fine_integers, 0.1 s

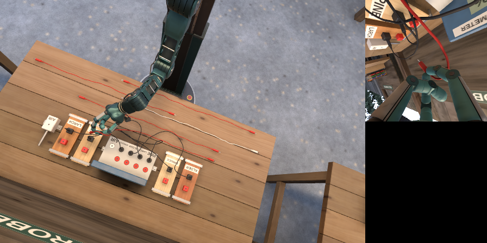R 590 -174 200, 82 -48 -32, 53 40 75, 16, tips 0 29 107, 8 5 150, -8 5 151. Base. Camera 728 119 1194, -31 5 -95, -34 93 16
58975,-17423,19983,12541,14367,2581,1552,0,2927,10675,818,472,15049,-819,473,15052,0,0,0

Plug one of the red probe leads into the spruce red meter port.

61542,-12926,21204,14690,13425,4853,10,0,2919,10681,-191,-33,14427,210,-44,14429,0,0,0
